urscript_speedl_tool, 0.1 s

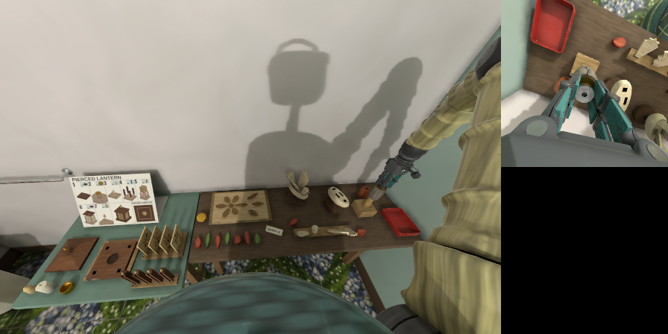R 692 653 569, 0 100 1, -99 0 -16, 25. Camera 916, 0 69 73, 100 0 0

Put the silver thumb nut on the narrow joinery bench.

speedl(in_tool([-0.002, -0.006, 0.000, -0.01, 0.00, -1.86]), a=5)
rq_move(217)
